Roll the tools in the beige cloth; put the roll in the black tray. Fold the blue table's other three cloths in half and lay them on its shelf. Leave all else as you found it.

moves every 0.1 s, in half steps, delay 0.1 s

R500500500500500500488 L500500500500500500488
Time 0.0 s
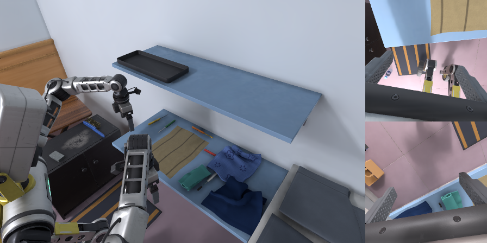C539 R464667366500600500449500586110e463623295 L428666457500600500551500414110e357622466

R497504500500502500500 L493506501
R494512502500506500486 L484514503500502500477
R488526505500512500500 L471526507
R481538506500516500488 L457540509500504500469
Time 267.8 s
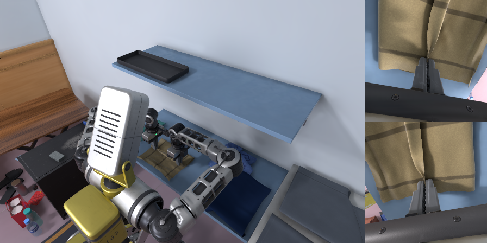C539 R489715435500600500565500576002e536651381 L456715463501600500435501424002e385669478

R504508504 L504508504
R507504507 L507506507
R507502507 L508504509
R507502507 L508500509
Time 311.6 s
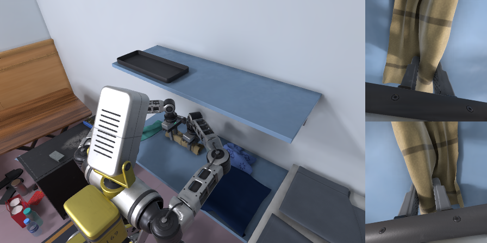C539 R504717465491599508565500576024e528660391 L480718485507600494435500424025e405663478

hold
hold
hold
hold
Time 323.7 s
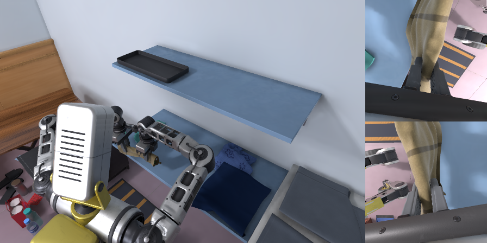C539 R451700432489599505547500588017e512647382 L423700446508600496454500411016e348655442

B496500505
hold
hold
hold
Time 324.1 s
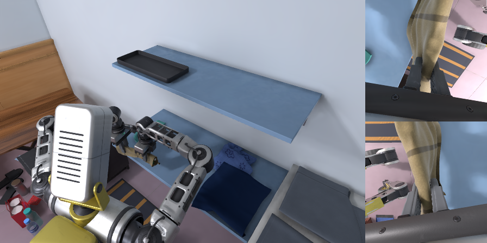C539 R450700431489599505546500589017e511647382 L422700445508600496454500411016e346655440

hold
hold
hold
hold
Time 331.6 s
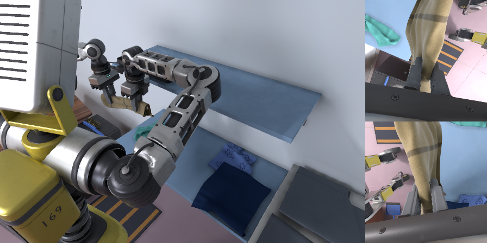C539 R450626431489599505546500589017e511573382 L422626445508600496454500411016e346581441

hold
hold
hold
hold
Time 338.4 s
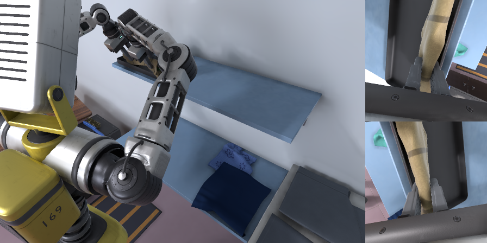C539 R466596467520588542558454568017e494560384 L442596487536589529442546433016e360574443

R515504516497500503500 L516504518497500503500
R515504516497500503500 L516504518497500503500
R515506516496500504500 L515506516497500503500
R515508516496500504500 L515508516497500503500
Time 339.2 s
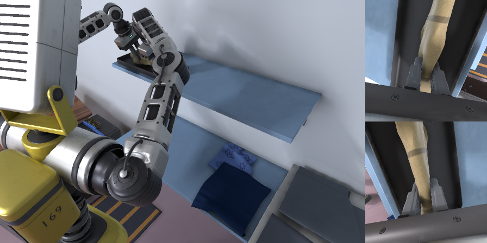C539 R472600474516592536560462570017e489565388 L449600494532592523440538430016e374574443

R512514513496500504500 L513512515496498504500
R511514512497500503500 L512514513496498504500
R509516510497500503500 L509518510497500503500
R507518507497500503500 L505520509497500503500
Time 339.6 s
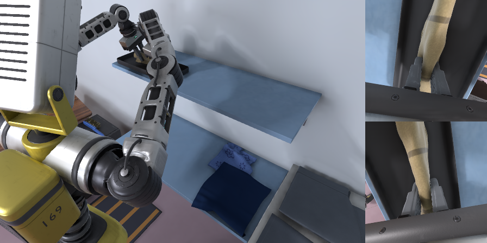C539 R475603477513593533561466572017e484569391 L451603498529594520439534428016e382574443

R504512504 L502512506
hold
L501506501
hold
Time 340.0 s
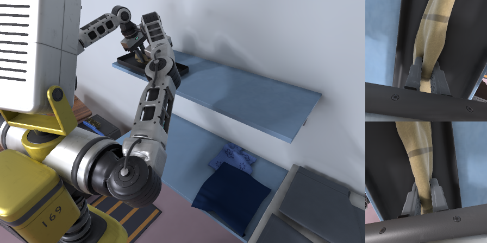C539 R476605478512594532562467572017e483571392 L452604498528594519439533428016e385575443

hold
hold
hold
hold
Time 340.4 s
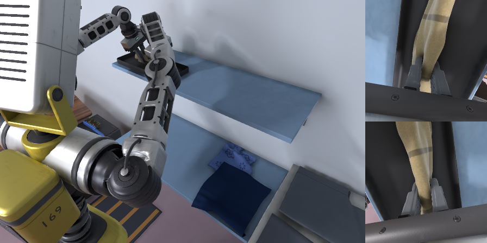C539 R476605478512594532562467572017e483571392 L452604498528594520439533428016e385575443

hold
hold
L500500500500500500500
hold
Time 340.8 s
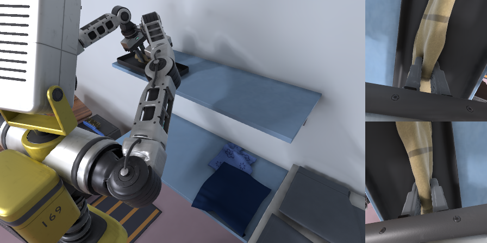C539 R476605478512594532562467572017e483571392 L452604498528594520439533428016e385575443

hold
hold
L500500500
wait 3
R500500500500500500510 L501504501500498500507
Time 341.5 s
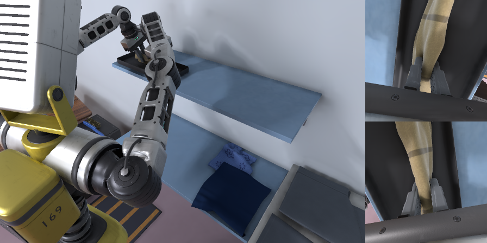C539 R476605478512594532562467572017e483571392 L452604498528594520439533429016e384575443

R500500500500498500512 L501506501499500501513
R499498499 L500504500
R499496499500500500506 L499500499499500501506
R499496499
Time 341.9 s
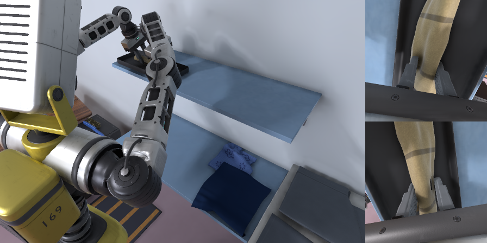C539 R475605478512594533561467572035e483570392 L452605498528594519438532428035e385575443

R497496500500500500505 L499500499500500500506
R499496499 L499500499
R497496497500500500505 L497498500500500500505
L497498497
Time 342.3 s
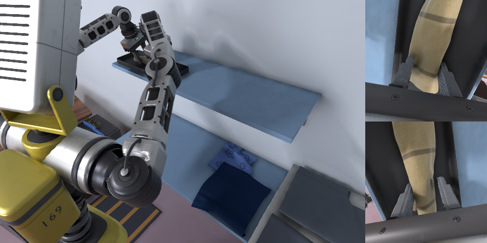C539 R475604478512594532561467572045e483570391 L451604498528594519438532428046e385575443

R499496499500500500505 L497496497500500500505
R497496497 L497496497
R497496497500500500505 L497496497500500500505
R497498497 L497498497
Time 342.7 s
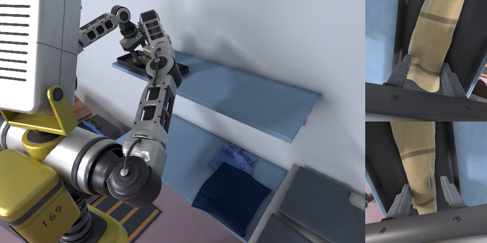C539 R474603477512594532561467572055e484569391 L451604497528594519438532428056e384575443

R497498497500500500505 L497498497500500500504
L499498499
hold
R500500500
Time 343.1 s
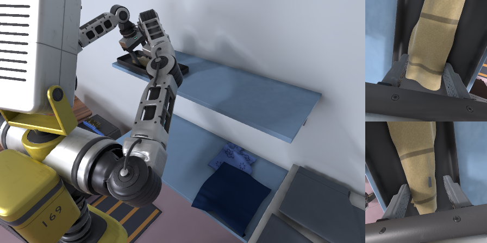C539 R474603477512594532561467572060e484569391 L451603497528594519438532428060e383575443

L500500500
hold
hold
R499498499 L499498499
R499494499500500500503 L499494499500500500503
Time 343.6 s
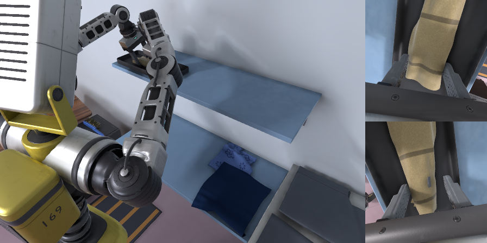C539 R474602477512594532561467572060e484569391 L451603497528594519438532428060e383575443

R499490499 L497488497
R497488497 L499486496
R498484494 L496482496501498499500
R498480494501500499500 L496480496
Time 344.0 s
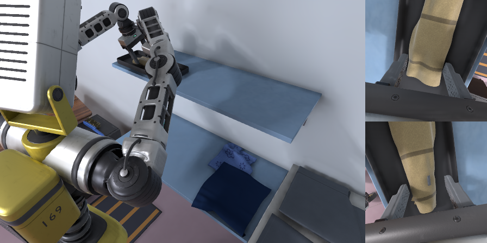C539 R474600476512594532561467572063e484568391 L450601496528594519438532428063e383574443

R496478496 L495478494501500499500
R495478494501500499500 L496476493501500499500
R492476491503500497500 L493472493503500497500
R491470490506500495500 L491470490506500495500
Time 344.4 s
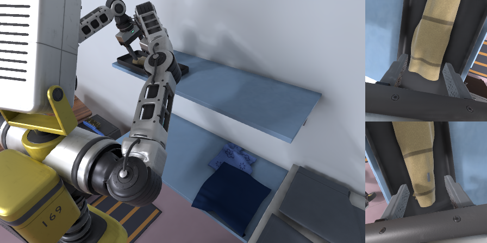C539 R472595475513593534561466572063e483566390 L449595495529594520439534428063e381572442

R488464487507500493500 L487464485507500493500
R485464484507500493500 L485462484507500493500
R488470487507500493500 L488470487507500493500
R492478491506500495500 L492480491506500495500
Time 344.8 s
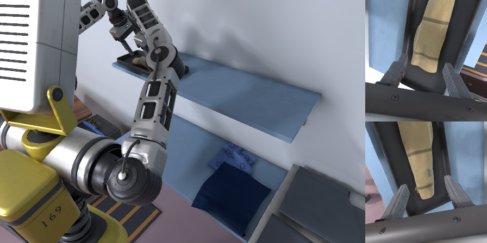C539 R470588471517590539559459569063e486560387 L446588492533591526441541431063e375570442

L495490497
R500498500
hold
hold
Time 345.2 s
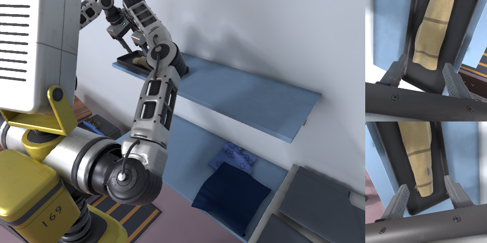C539 R469586471519589541558456569063e486558385 L445586491535590528442544431063e371569442

R505502503500502500483 L490496495500500500493
R512506505499502499464 L479490492503498500484e475490496
R519512510496504498500 L464484489504496499500
R526514512495506497485 L454482484504496499493
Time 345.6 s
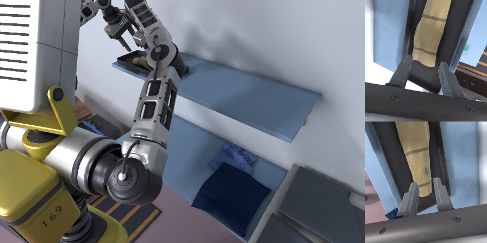C539 R471587472520590540559457568027e486559386 L442584490534589529443545431047e369568442

R523516511495506497500 L452486481506498500500
R519518510495504497497 L452490479504498502500
R515518508496502496500 L453494474
R512518505496502496500 L453498474503500503495
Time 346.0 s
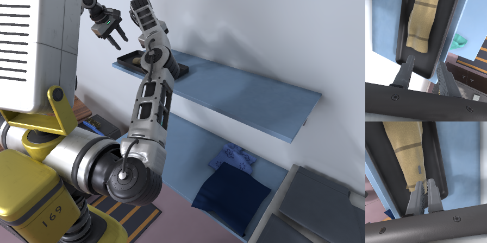C539 R476590474523591535560458568008e482562388 L431581485534588533444547432040e358568440

R510520505496500496500 L452500473
R510522505496500496500 L452500470501500504500
R510520505496500498500 L455500470501500504500
R507518505496500498492 L461500473503500503495
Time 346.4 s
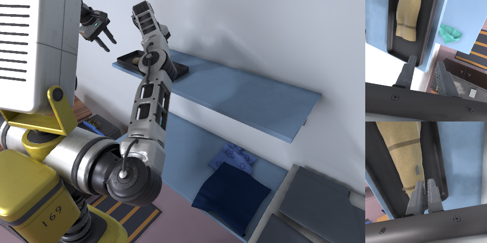C539 R478595475526591532559459569008e480565390 L421581479532588535443547433035e347570438

R503514503 L471500480
R501510501499500499500 L481500487
L492500494
hold
